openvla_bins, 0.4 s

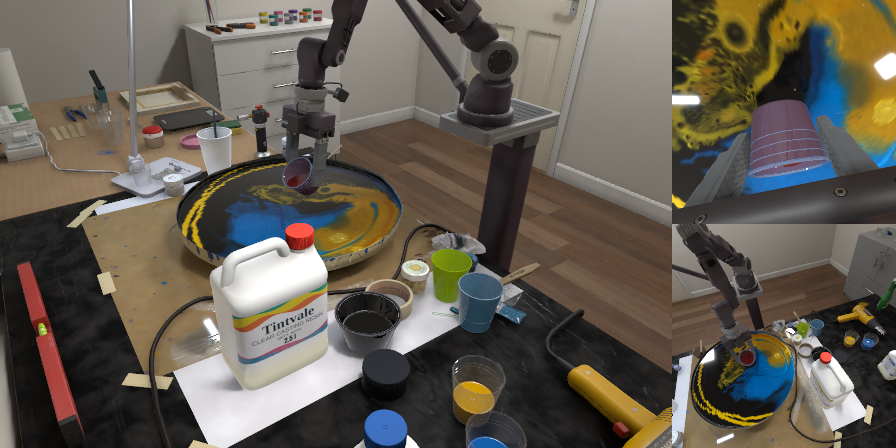R -70 -106 1093, -10 90 42, 74 34 -57, 67. Camera 621, 0 -86 -51

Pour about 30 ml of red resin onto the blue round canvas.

128 127 133 129 128 126 148
